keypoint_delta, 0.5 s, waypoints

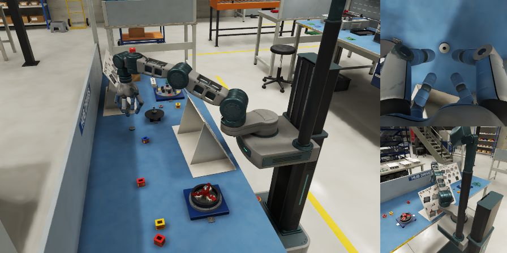R -307 684 1261, 0 100 0, -99 0 15, 48, tips 0 -34 158, 33 0 158, 0 33 158, -33 0 158. Base. Camera 1656, 0 53 85, 100 0 0

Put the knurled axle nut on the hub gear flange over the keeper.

R491529501496501506505501505t500500500i500500500m500500500r500500500 B500500500
